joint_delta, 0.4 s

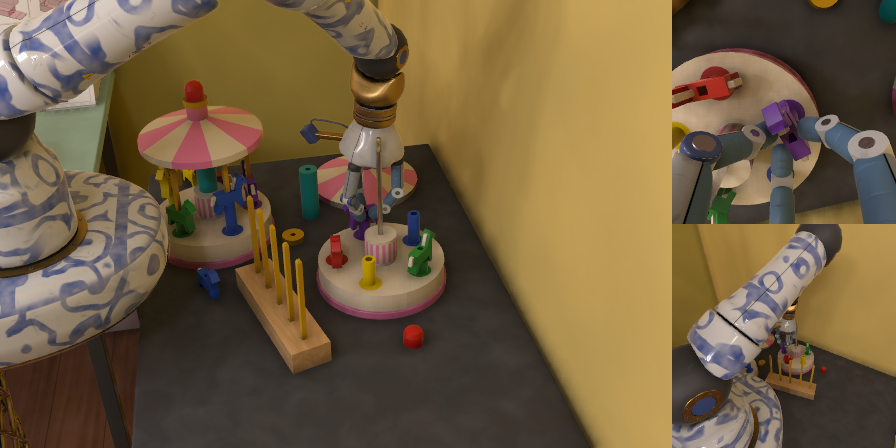R joints 15 56 43 96 -42 51 4, 516 140 89, -9 4 -99, 75 66 -4, 14, tips 0 -14 146, 17 10 148, -11 4 146. Torso joints 570. Base. Camera 313 -905 759, 12 83 -55, 98 -18 -4

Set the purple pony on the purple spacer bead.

R500499500502500498501505t500497500i503502500m498501500
